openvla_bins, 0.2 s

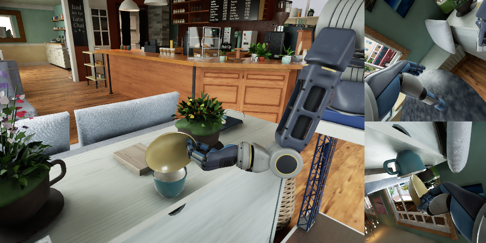R 26 64 588, -70 -45 55, -71 50 -50, 0, tips 10 33 104, 17 44 104, 4 44 105, -9 47 102. L 455 -82 323, -1 94 35, 74 -22 63, 81, tips 13 10 103, 18 -89 104, 3 -89 105, -11 -90 102. Camera 408, 2 -94 -35

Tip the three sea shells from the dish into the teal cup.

126 124 129 117 130 133 0 128 128 128 128 128 128 128 128 128 128 128 128 128 128 128 128 128 128 255 128 128 128 128 128 128 128 128 128 128 128 128
